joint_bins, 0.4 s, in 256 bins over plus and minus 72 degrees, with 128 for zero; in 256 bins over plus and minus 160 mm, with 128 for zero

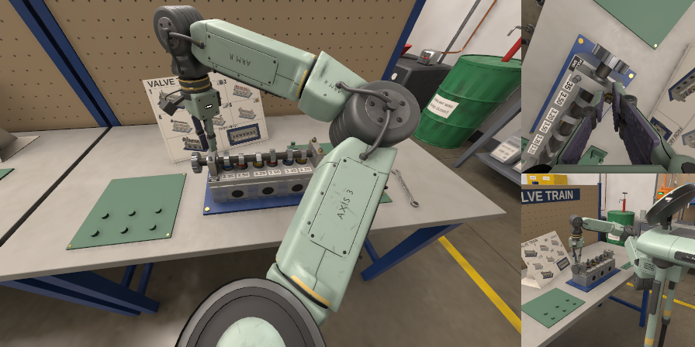R joints 47 117 -70 100 -59 103 -63, 657 81 174, 0 0 -100, 83 56 0, 12. Torso joints 586. Base. Head -7 45. Camera 237 -10 459, 70 -9 -70, -12 -99 0

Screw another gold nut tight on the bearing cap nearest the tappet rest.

127 127 128 127 128 129 209 1 127 128 128 128 128 128
